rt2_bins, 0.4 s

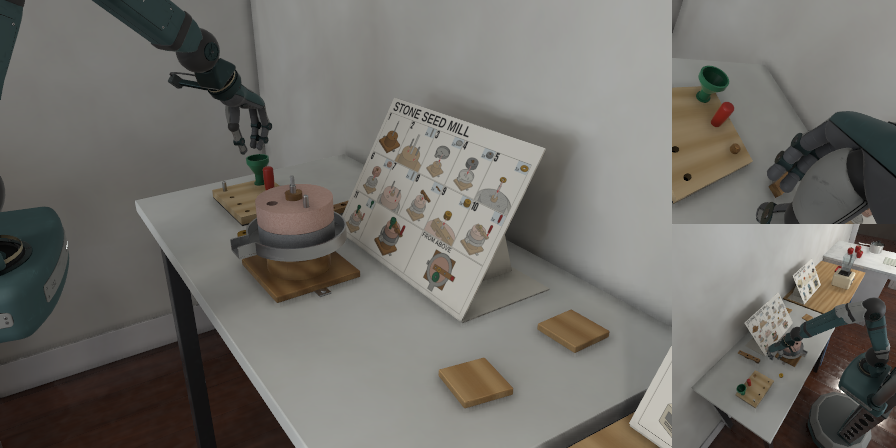R 491 350 198, 0 0 -100, 79 61 0, 21, tips 15 29 124, 24 65 125, 6 64 125. Base. Camera 365 -887 579, 21 88 -42, 97 -25 -5

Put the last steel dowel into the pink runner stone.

0 111 197 107 127 128 155 201 128 128 128 128 128 128 128 128 128 128 128 128
